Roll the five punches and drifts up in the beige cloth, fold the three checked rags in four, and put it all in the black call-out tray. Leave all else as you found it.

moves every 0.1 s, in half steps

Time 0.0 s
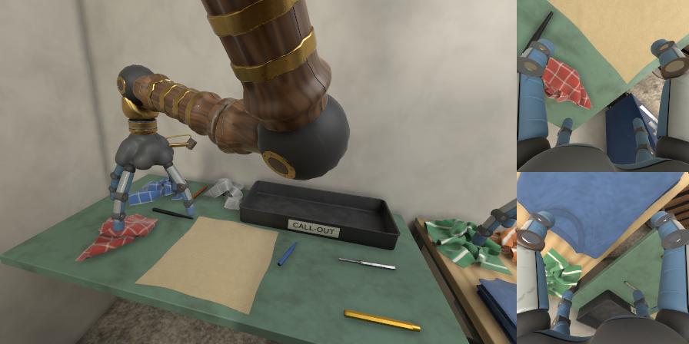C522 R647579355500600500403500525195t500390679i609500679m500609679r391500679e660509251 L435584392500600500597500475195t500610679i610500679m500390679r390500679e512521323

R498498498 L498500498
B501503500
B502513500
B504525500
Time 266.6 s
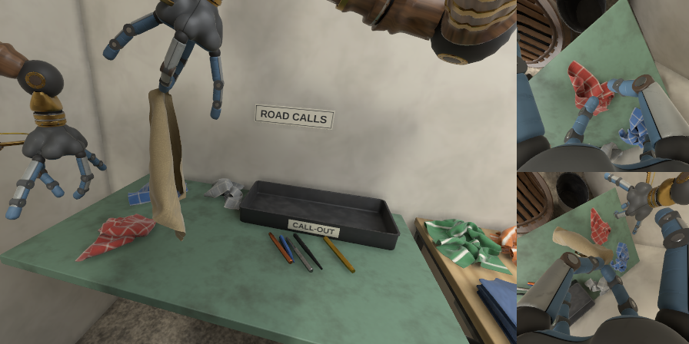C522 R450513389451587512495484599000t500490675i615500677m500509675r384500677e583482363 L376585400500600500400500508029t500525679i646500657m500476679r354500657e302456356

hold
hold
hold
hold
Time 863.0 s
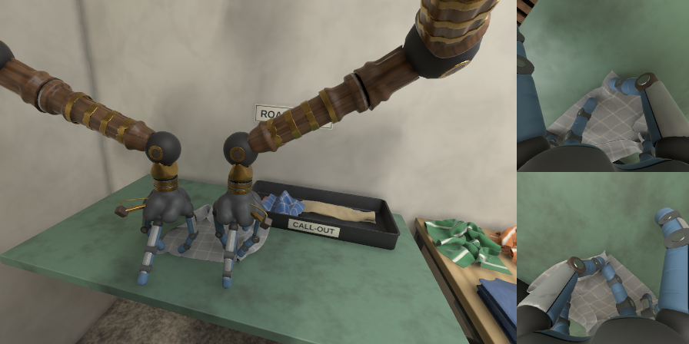C522 R491616389500600500401500514000t500492679i615500677m499511680r385500677e574488367 L444620394500600500401500511037t500529679i646500658m500472679r354500658e350505394

L500504498
L500506498
hold
Lm500498501
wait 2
Lt500497501m500502501
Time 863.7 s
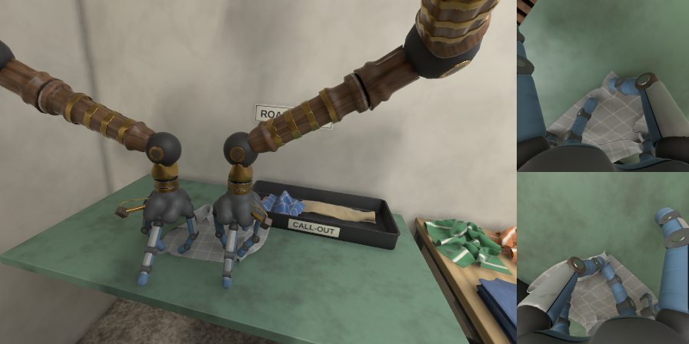C522 R491616389500600500401500514000t500492679i615500677m499511680r385500677e574488367 L444620394500600500401500511036t500528678i646500658m500472678r354500658e351505394

Lt500496501m500504501
L500504498t500496500
Lt500495500m500504500
Lt500495500m500505500
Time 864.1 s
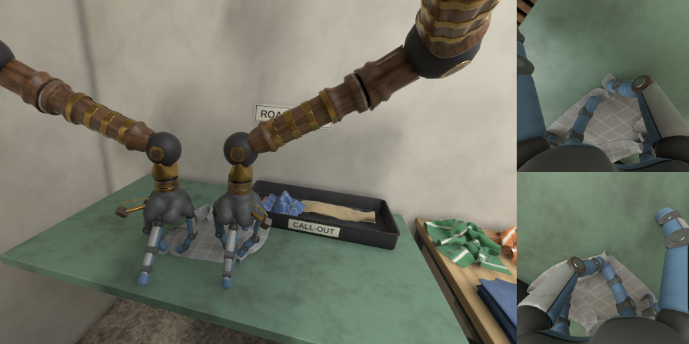C522 R491616389500600500401500514000t500492679i615500677m499511680r385500677e574488367 L444620394500600500401500512025t500522679i646500658m500477678r354500658e351505394

hold
Lt500496500m500504500
Lt500496501m500504501
L500502498t500496501m500504501
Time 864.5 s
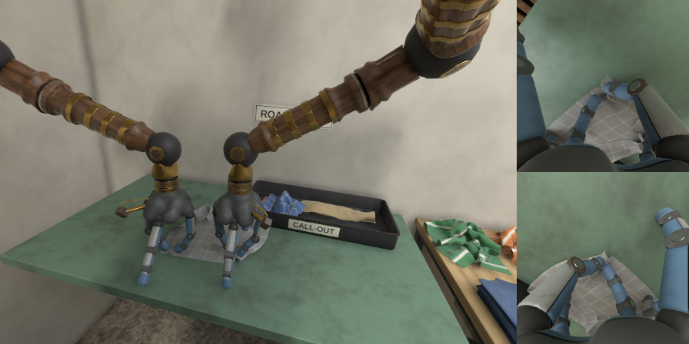C522 R491616389500600500401500514000t500492679i615500677m499511680r385500677e574488367 L444620394500600500401500511013t500516679i646500658m500483679r354500658e350505394

Lt500496501m500504501
L500504498t500495500m500505500
Lt500495500m500505500
Lt500495500m500505500
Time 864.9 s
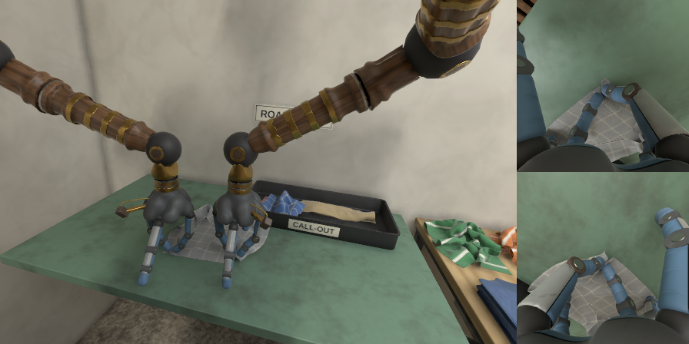C522 R491616389500600500401500514000t500492679i615500677m499511680r385500677e574488367 L444620394500600500401500511002t500510679i646500658m500488679r354500658e350505394

Lt500495500m500505500
L498506498t500494500m500500499
Lm500502499
L498504498t500495497i499500501m500508496r502500501
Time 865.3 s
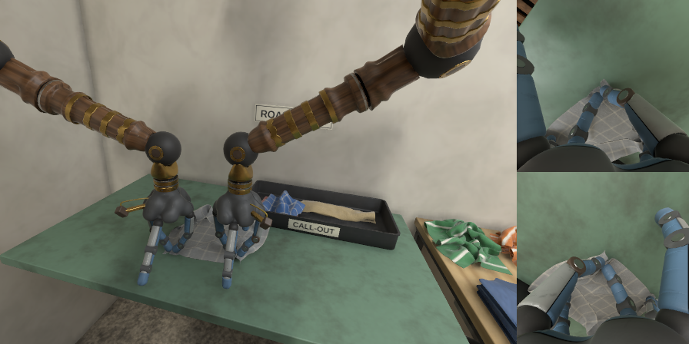C522 R491616389500600500401500514000t500492679i615500677m499511680r385500677e574488367 L444620395500600500401500511000t500506680i646500658m500488679r354500658e350505394

Lt500493495i495500504m500514494r506500505
Lt500493495i491500508m500515493r508500506
Lr508500506
Li492500506r508500506
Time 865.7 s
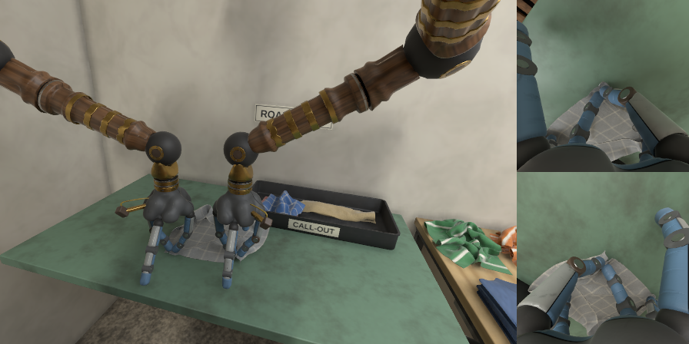C522 R491616389500600500401500514000t500492679i615500677m499511680r385500677e574488367 L444620395500600500401500511000t500506679i639500664m501490680r362500664e350505394

Li492500506r508500506
Li492500506r508500505
Lt500491494i492500505m499516491r508500505
Lt500490494i496500502m499517490r508500505
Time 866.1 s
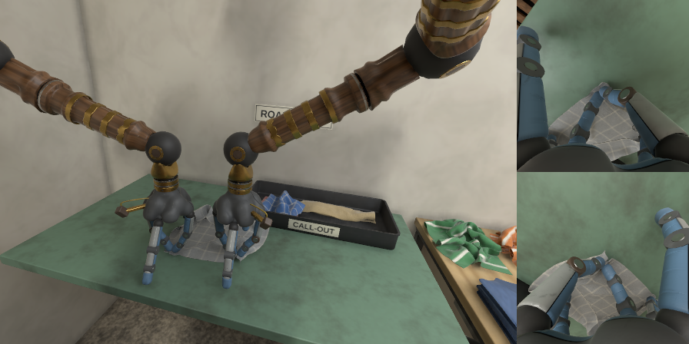C522 R491616389500600500401500514000t500492679i615500677m499511680r385500677e574488367 L444620394500600500401500511000t500505678i630500671m501491679r371500670e350505394

Lt500490494r508500505
Li497500502r509500505
Li494500503
Lr505500502
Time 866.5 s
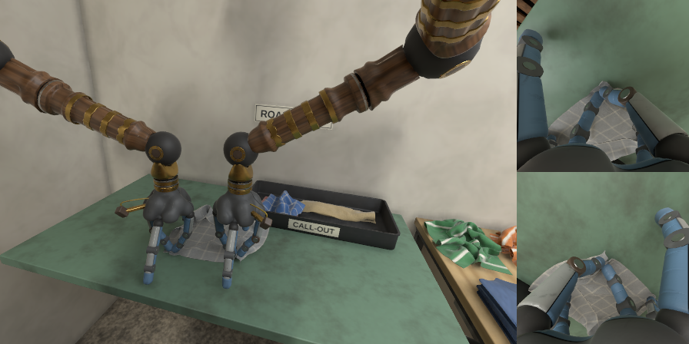C522 R491616389500600500401500514000t500492679i615500677m499511680r385500677e574488367 L444620394500600500401500511000t500505678i623500674m501491679r381500676e350505394

Li497500502r504500502
Li496500502r503500501
hold
Li499500500
Li499500500
L500498498i499500500
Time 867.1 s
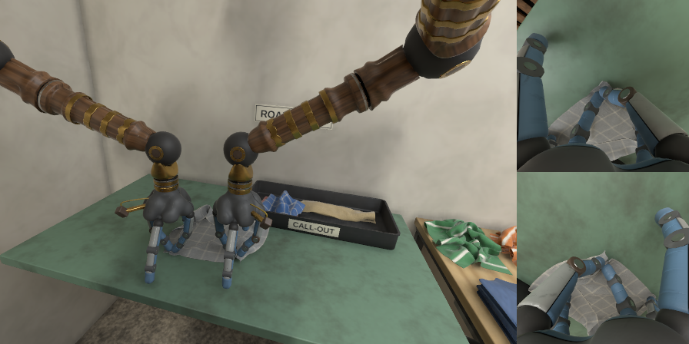C522 R491616389500600500401500514000t500492679i615500677m499511680r385500677e574488367 L444620394500600500401500511000t500505678i619500676m501491679r385500677e350505394

L500500498t500497497i503500498m499510493r494500497
L500502498t500515502i516500490m500494497r483500491
Lt500523501i521500487m500477501r474500484
L500496498t500522502i521500486m500477501r480500487
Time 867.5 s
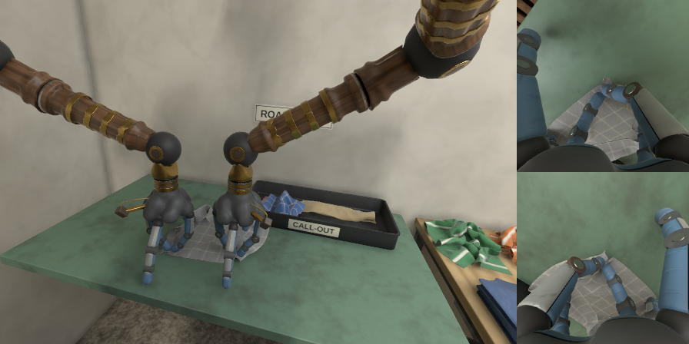C522 R491616389500600500401500514000t500492679i615500677m499511680r385500677e574488367 L444620395500600500401500511008t500515678i631500669m500487677r370500670e350505394

L500492498t500522500i515500489r485500489
L500492498r491500493
L500492498t500504499
L500492498t500498500r498500498
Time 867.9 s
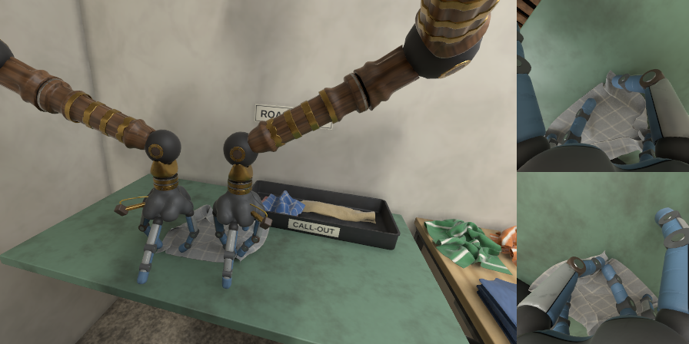C522 R491616389500600500401500514000t500492679i615500677m499511680r385500677e574488367 L444619394500600500401500511047t500535678i645500658m500468679r354500658e350504394

L502492498
L502492498
L500492498
L500494498
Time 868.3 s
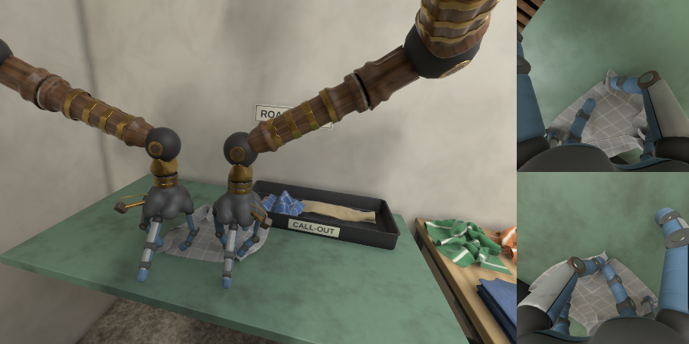C522 R491616389500600500401500514000t500492679i615500677m499511680r385500677e574488367 L444617394500600500401500512044t500532679i645500658m500468679r354500658e350503394

L500494498
L500492498
L502492498
hold
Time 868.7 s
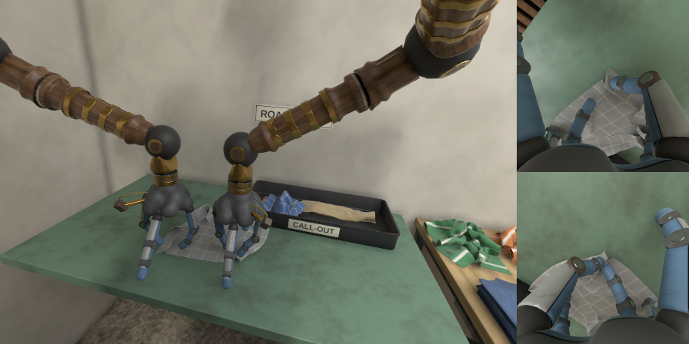C522 R491616389500600500401500514000t500492679i615500677m499511680r385500677e574488367 L444616395500600500401500511044t500532679i645500658m500468679r354500657e349503394

hold
L500498498
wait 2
L498498498t500499500m500502500
L496500500500502500500t500496500m500506500
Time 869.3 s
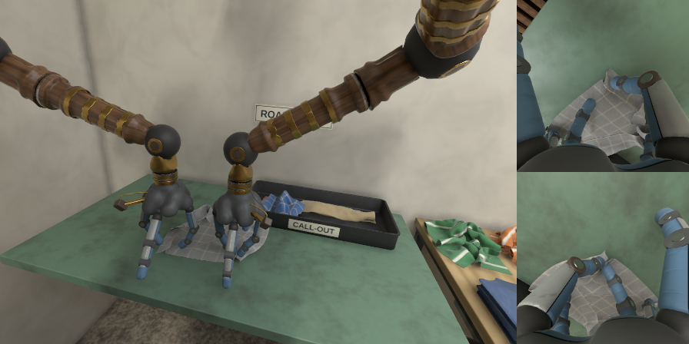C522 R491616389500600500401500514000t500492679i615500677m499511680r385500677e574488367 L444616395500600500401500512043t500532679i645500658m500469679r354500657e349503394

L494502500500504500500t500496500
L494504502500506500500t500496500
L496508502t500499500m500503499
L500510500500502500500t500496498i498500502m500507497r503500502
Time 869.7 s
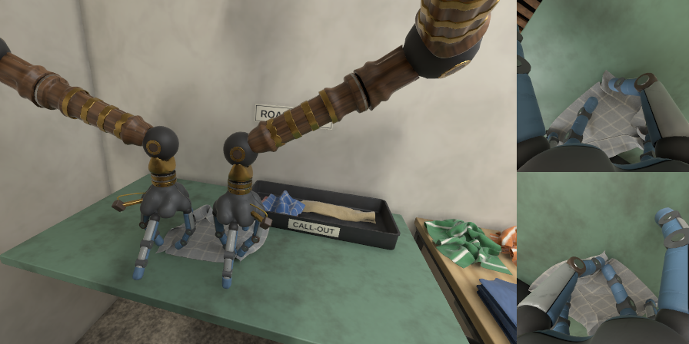C522 R491616389500600500401500514000t500492679i615500677m499511680r385500677e574488367 L443617395500600500401500515034t500527679i645500658m500474679r354500657e349502394

L500510498500502500500t500499500i501500499m500501499r500499500
L500510498t500496499i498500501m500506498r501500502
L500508498t500494498i496500504m500509496r504500504
L502506498500502500500t500492496i493500506m500513494r508500506
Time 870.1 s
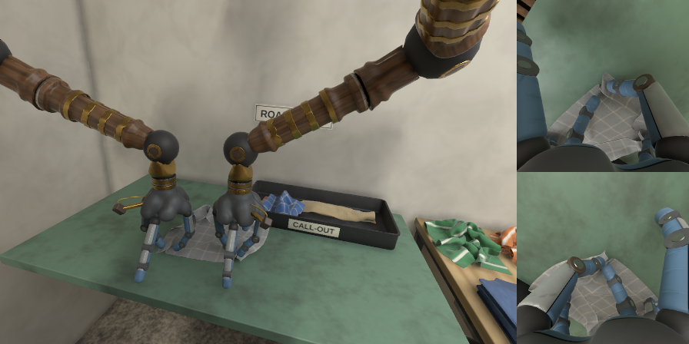C522 R491616389500600500401500514000t500492679i615500677m499511680r385500677e574488367 L443620395500600500401500516020t500522677i640500663m500482675r357500661e349503394

Lt500502501i505500496m500495502r499500499
Lt500505503r495500496
L500498498i505500495r489500491
Li504500496r495500496
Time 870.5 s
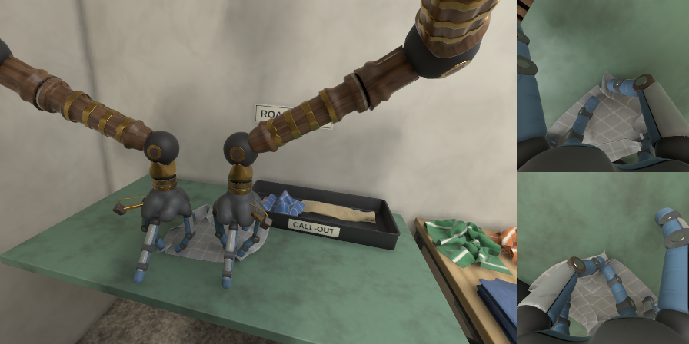C522 R491616389500600500401500514000t500492679i615500677m499511680r385500677e574488367 L443620396500600500401500516030t500525679i642500661m500476678r355500659e349503394

Li504500496r498500498
Li505500496r499500499
hold
L500500498i504500496
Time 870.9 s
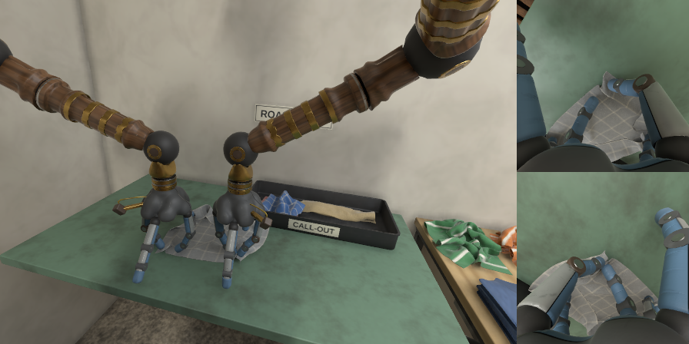C522 R491616389500600500401500514000t500492679i615500677m499511680r385500677e574488367 L443620395500600500401500516031t500525679i645500658m500475678r354500658e349503394

L500502498i501500499
L500504498
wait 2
Lt500497501m500503501
Lt500496501m500504501
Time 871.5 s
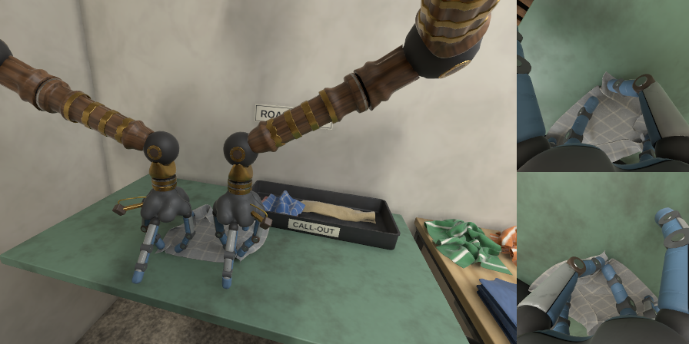C522 R491616389500600500401500514000t500492679i615500677m499511680r385500677e574488367 L443620396500600500401500516029t500524678i646500658m500476678r354500658e349503394

Lt500496500
Lt500495500m500505500
Lt500495500m500505500
L500502496m500505500
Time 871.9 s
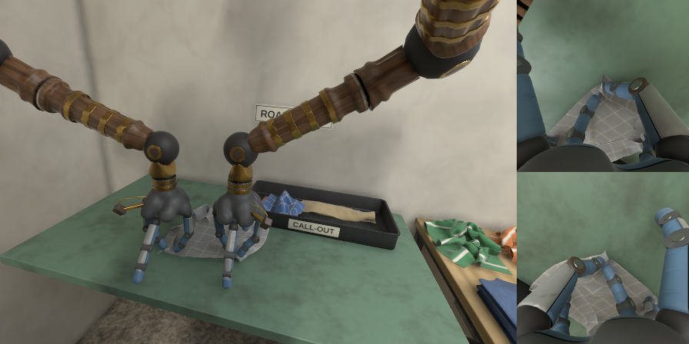C522 R491616389500600500401500514000t500492679i615500677m499511680r385500677e574488367 L443620396500600500401500516016t500517679i646500658m500481679r354500658e349503394

Lt500496500m500505500
Lt500496500m500505500
Lt500496500m500505500
Lt500496500m500505500
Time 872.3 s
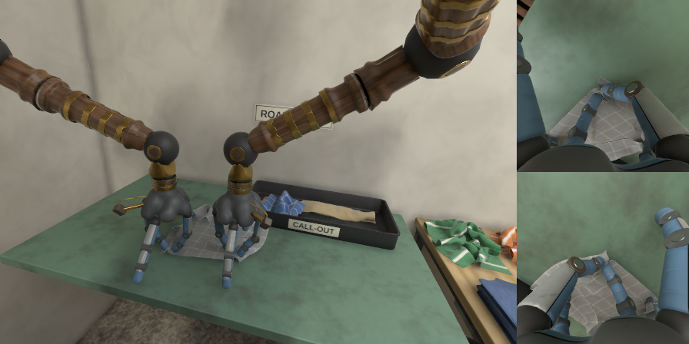C522 R491616389500600500401500514000t500492679i615500677m499511680r385500677e574488367 L443620395500600500401501517007t500513679i646500658m500486679r354500658e349504394

L498504498500500502500t500496500m500500499
Lt500495500
Lt500495500m500499500
L500502498t500495500
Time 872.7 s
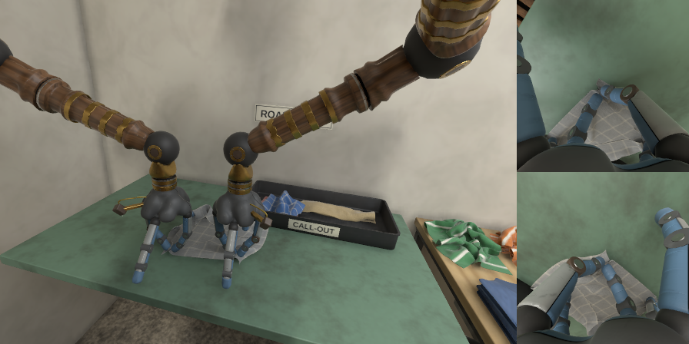C522 R491616389500600500401500514000t500492679i615500677m499511680r385500677e574488367 L443620395500600500401500516003t500508679i646500658m500486679r354500658e349503394

Lt500496501
Lt500496498i499500501m500507497r501500501
Lt500492495i494500505m500512494r505500504
L500504498t500492494i493500506m500515492r507500506
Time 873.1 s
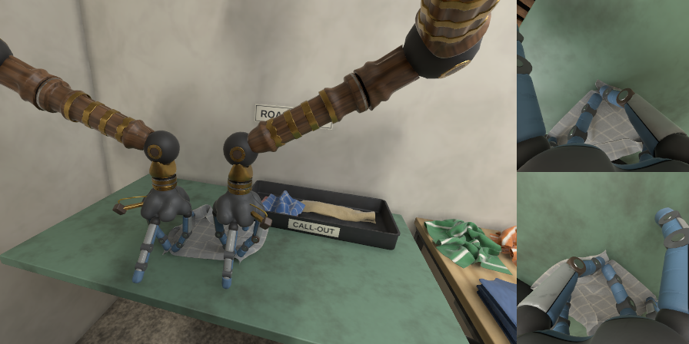C522 R491616389500600500401500514000t500492679i615500677m499511680r385500677e574488367 L443620395500600500401500516001t500506680i645500659m500485680r355500659e350503394

L500502498i492500506m500514493r508500506
Li492500506r508500506
Li492500506r508500506
Li492500505r508500505
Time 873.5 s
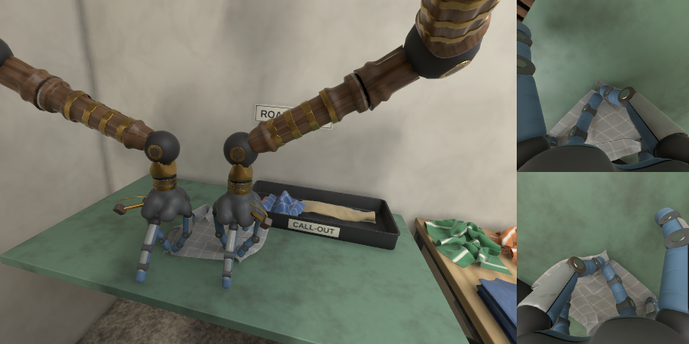C522 R491616389500600500401500514000t500492679i615500677m499511680r385500677e574488367 L443620395500600499401500517001t500506679i635500667m500486679r365500666e350503394

Li492500505r508500505
Lt500489494i492500505m500516491r508500505
Lt500488493i492500505m500517490r508500505
Li491500505r509500505
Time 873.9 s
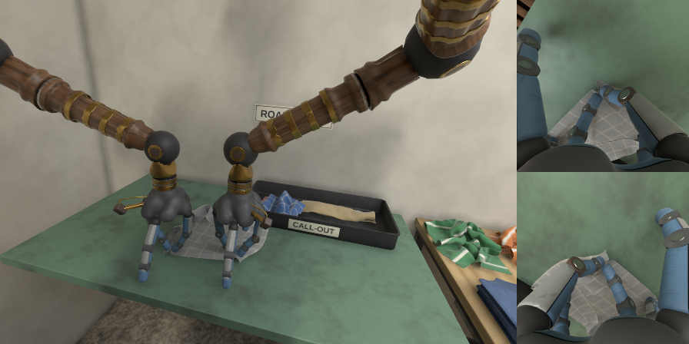C522 R491616389500600500401500514000t500492679i615500677m499511680r385500677e574488367 L443620395500600499401500517001t500506679i627500672m500486679r373500672e350503394

Lm500518490
Lr505500502
Li497500501r504500502
Li497500501r504500501
R500496498 L500498498i497500501r503500501
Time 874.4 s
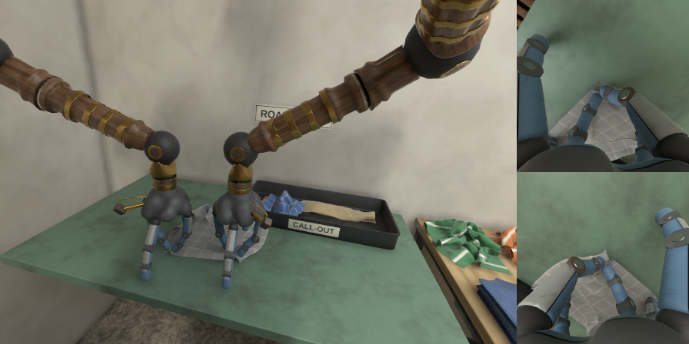C522 R491616389500600500401500514000t500492679i615500677m499511680r385500677e574488367 L443620395500600499401500517000t500506679i617500677m500486679r384500677e350503394

R500490498 L500490498500498500500
R498482496 L502476498
R498472496 L504458498502498500500
R500462496500502500500 L504446498
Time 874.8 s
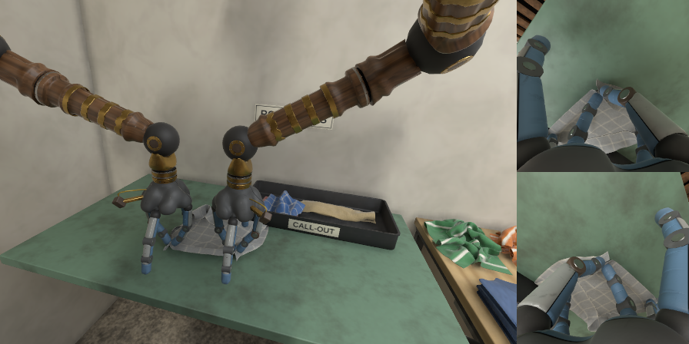C522 R490612389500600500401500514000t500492679i615500677m499511680r385500677e575486367 L443613396500600500401500515000t500506679i616500677m500486679r385500677e348501395

R500456494500506500500 L502444496500498500500
R498454492500512500500e508476500 L502444496500496500500
R499450490500516500500e508472500 L502444494500496500500
R499448490500516500500 L500444492500496502500
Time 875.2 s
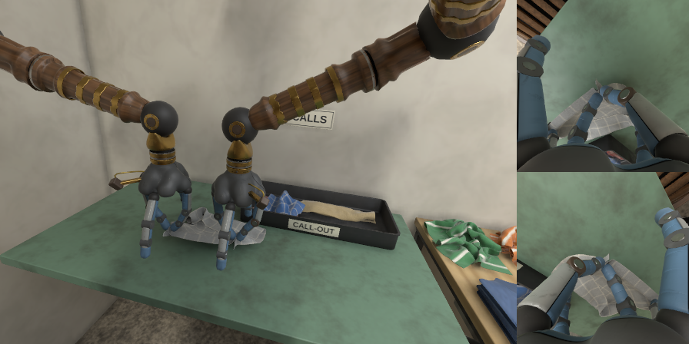C522 R490601388500600500403500523000t500492679i615500677m500511680r385500677e578480366 L443601395500600500401500513000t500506679i616500677m500486679r385500677e346495396

R499448488500516500500 L500444492500496502500
R501446488500516500500 L500446492500496500500
R501446488500514500500 L500448492500496500500e492472506
R499446488500512500500 L499448490e498470508
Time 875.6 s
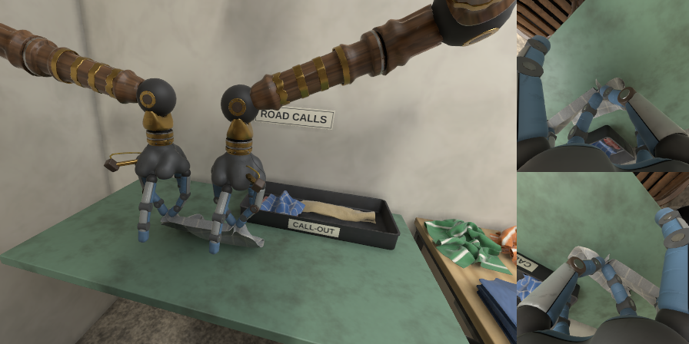C522 R490589385500600501406500534000t500492679i615500677m500511680r385500677e581475365 L443589394500600501400500509000t500506679i616500677m500486679r385500677e344489396

R499446486500512500500 L501448490500498500500e496472506
R499446486498514500500 L501446490500496500500e494474504
R499446486498514500500 L499446488e496474504
R499446484500514500500e506468498 L499448490500496500500e498472504
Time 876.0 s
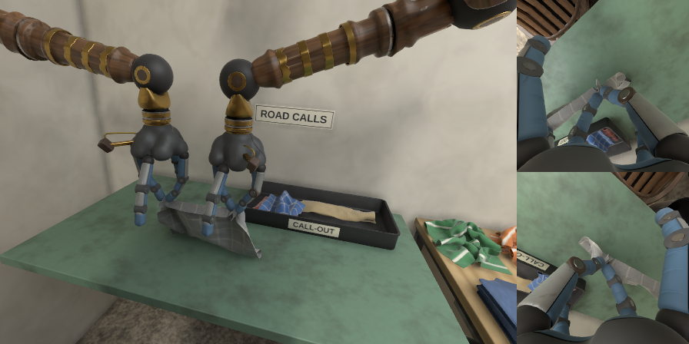C522 R489577383500600500410500544000t500492679i615500677m500511680r385500677e583468364 L443577392500600501400500507000t500506679i616500677m500486679r385500677e342483397

R497446482500514500500 L499448488
R497446482500514500500 L499448486498496502500
R497448480500514500500 L499448482500494502500
R497450478500516500500 L499448480500494500500
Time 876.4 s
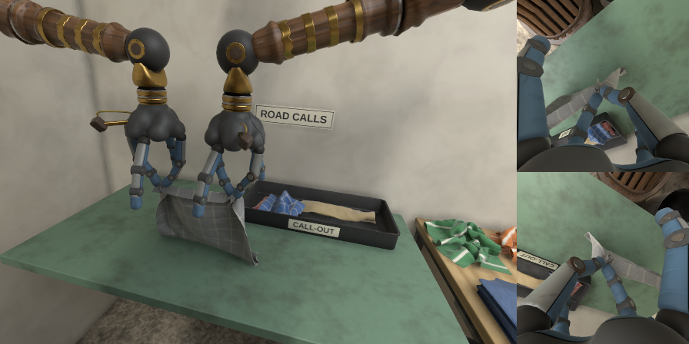C522 R488566379500600501416499554000t500492679i615500677m500511680r385500677e585462363 L442566389500600501400500503000t500506679i616500677m501486679r385500677e341477398

R497450476498516500500e504470496 L497450480500494500500
R496450472498514500500 L495450478500494500500
R496452472500514498500 L495452476
R494452472500514500500 L495452476500496500500
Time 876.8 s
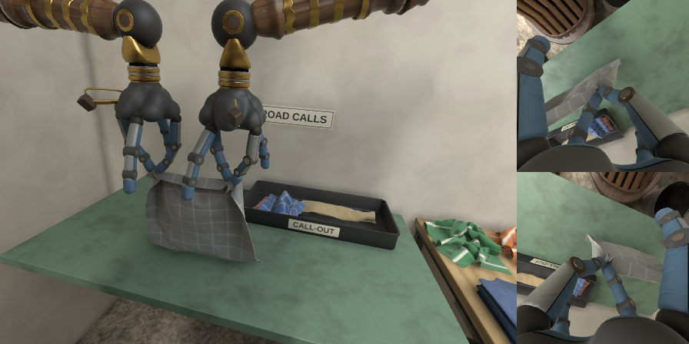C522 R487556374500600501422500562000t500492679i615500677m500511680r385500677e586455362 L441556385500600501400500500000t500506679i616500677m501486679r385500677e339472397

R494452470500514500500 L495452474500494502500
R496454470500516500500 L496454472498494502500
R496454470498514500500e502472496 L496454472498496500500e498470500
R496456470498512500500e500470496 L495456474500496500500e498472500
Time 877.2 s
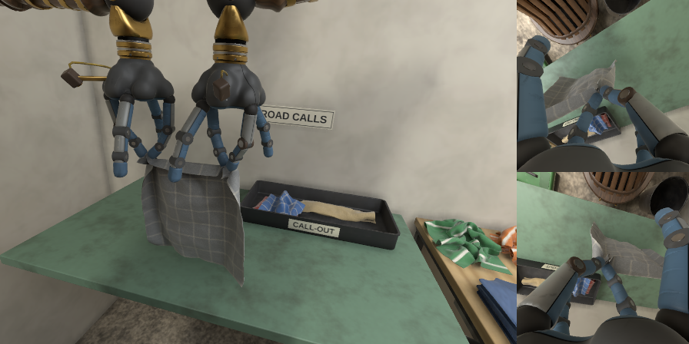C522 R486544367500600500430500572000t500492679i615500677m500511680r385500677e586450362 L440545379500600500400500496000t500506679i616500677m501486680r385500677e338466397

R495466474500510500500 L497466478500496500500e502484500
R497480482500508500500 L499478484e502490502
R500492492
R502498496
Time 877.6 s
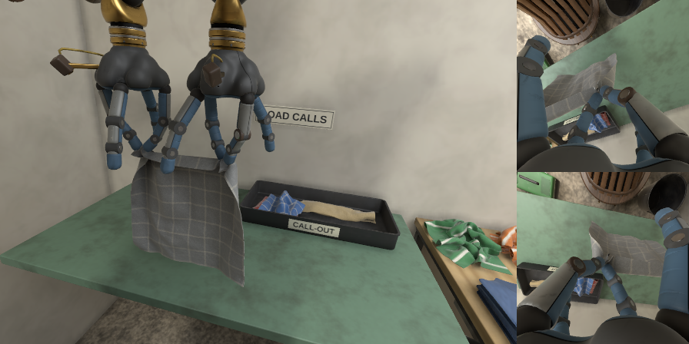C522 R485541364500600501434500575000t500492679i615500677m500511680r385500677e586447361 L439541376500600500400500494000t500506679i616500677m501486680r385500677e338463397

hold
L500500496
hold
hold
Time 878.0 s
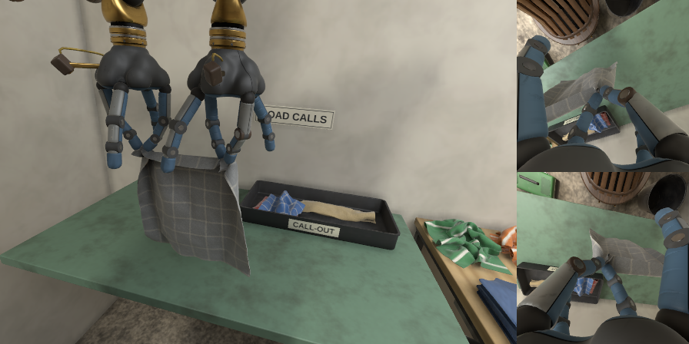C522 R485541364500600500433500575000t500492679i615500677m500511680r385500677e586447361 L439541376500600500400500494000t500506679i616500677m501486680r385500677e338463397

hold
hold
hold
hold
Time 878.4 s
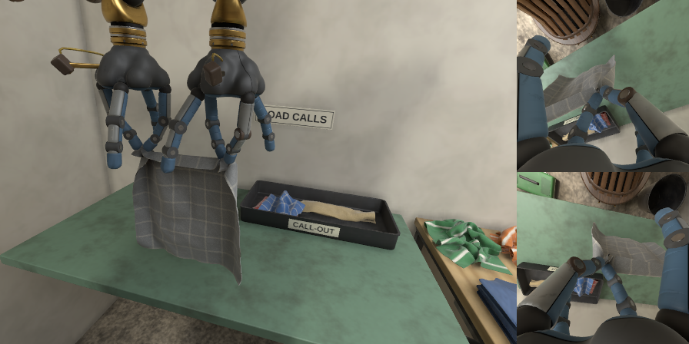C522 R485541364500600500433500575000t500492679i615500677m500511680r385500677e586447361 L439541376500600500400500494000t500506679i616500677m501486680r385500677e338463397

hold
hold
hold
hold
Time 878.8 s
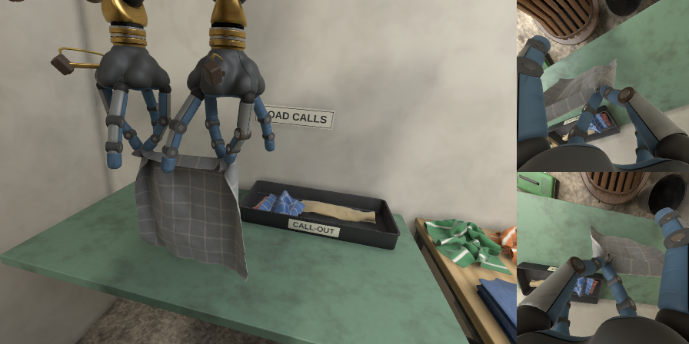C522 R485541364500600500433500575000t500492679i615500677m500511680r385500677e586447361 L439541376500600500400500494000t500506679i616500677m501486680r385500677e338463397

hold
hold
hold
hold
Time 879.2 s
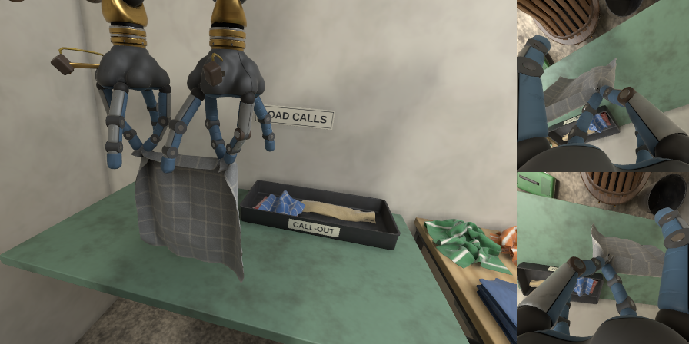C522 R485541364500600500433500575000t500492679i615500677m500511680r385500677e586447361 L439541376500600500400500494000t500506679i616500677m501486680r385500677e338463397

hold
hold
hold
hold
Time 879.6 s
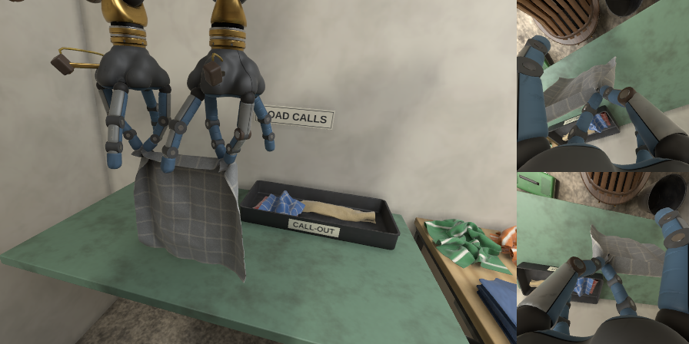C522 R485541364500600500433500575000t500492679i615500677m500511680r385500677e586447361 L439541376500600500400500494000t500506679i616500677m501486680r385500677e338463397

hold
hold
hold
hold
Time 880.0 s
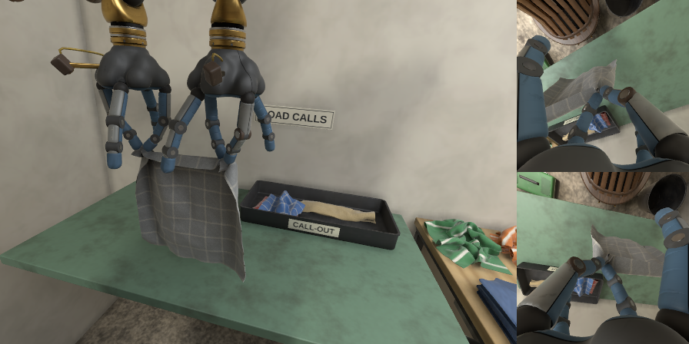C522 R485541364500600500433500575000t500492679i615500677m500511680r385500677e586447361 L439541376500600500400500494000t500506679i616500677m501486680r385500677e338463397

hold
hold
hold
L502500498
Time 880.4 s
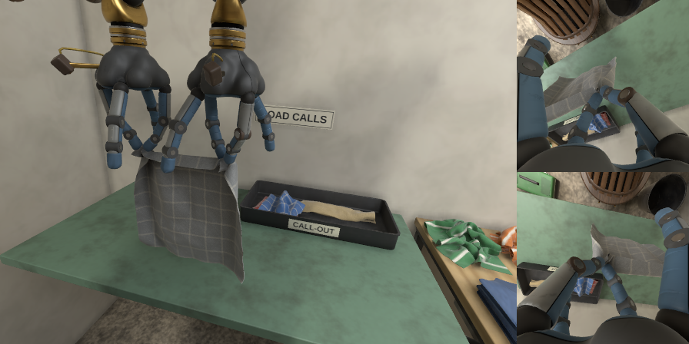C522 R485541364500600500433500575000t500492679i615500677m500511680r385500677e586447361 L439541376500600500400500494000t500506679i616500677m501486680r385500677e338463397

R502508498500506500500 L502508498500496502500
R502520498500512500500 L502518498500494500500
R502534502500518500500 L502532500500492500500
R502546506500520500500 L502544504500492500500
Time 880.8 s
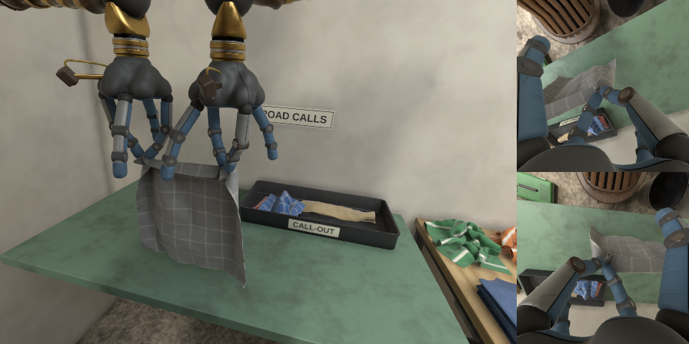C522 R485547365500600500442500581000t500492679i615500677m500511680r385500677e586450362 L440547377500600500401500489000t500506679i616500677m501486680r385500677e339466397

R503550510500514500500e502534504 L503548510502494500500
R507548514500508500500e500530502 L505546516502496500500
R509544521e502526500 L507542522
R508542529e502524500 L509540527
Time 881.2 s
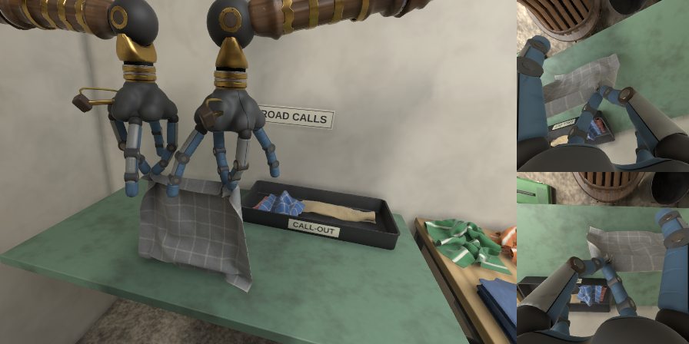C522 R486556369500600499446501584000t500492679i615500677m500511680r385500677e586457363 L441556381500600500401500487000t500506679i616500677m501486680r385500677e339473397

R510538533 L510538533
R510538533 L510538533
R510536533 L510536535
R510534535 L510534535
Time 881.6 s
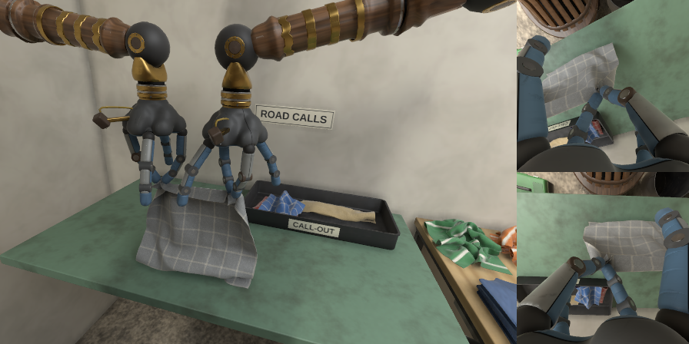C522 R488565377500600499446501584000t500492679i615500677m500511680r385500677e586462363 L443565389500600500401500487000t500506679i616500677m501486680r385500677e341477397

R512534535 L510534535
R512534535e500518500 L510534535
R512534535e498514502 L510532537
R510532537 L510530539
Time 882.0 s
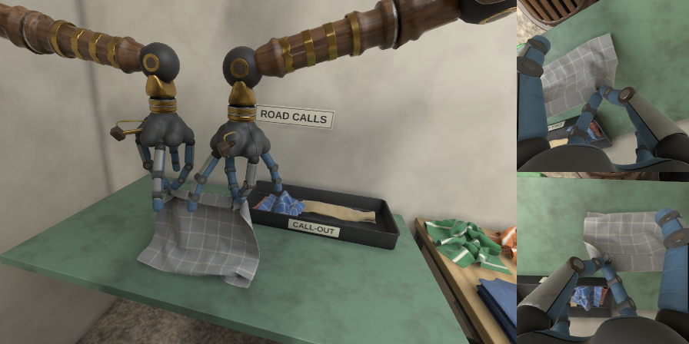C522 R491574386500600499446501584000t500492679i615500677m500511680r385500677e585466363 L445574398500600500401500487000t500506679i616500677m501486680r385500677e343481398

R510530539 L510530539
R512530539 L512530539e520508509
R514530539 L512530539
R514528541 L512526541
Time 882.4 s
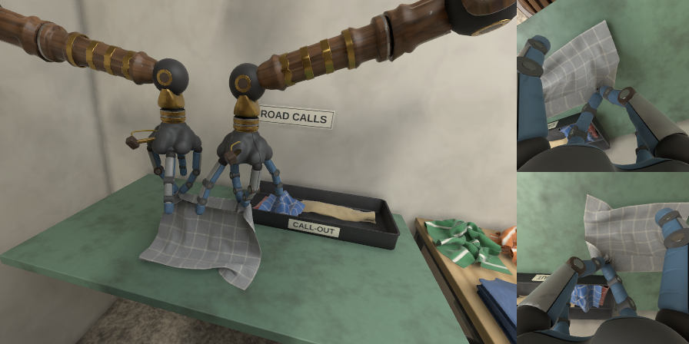C522 R493581395500600499446501584000t500492679i615500677m500511680r385500677e584471363 L447581407500600500401500487000t500506679i616500677m501486680r385500677e347483400

R514524543e490516505 L512524543
R513520545e492508506 L513520545
R511518547e492508506 L513518545
R511516547 L511516547
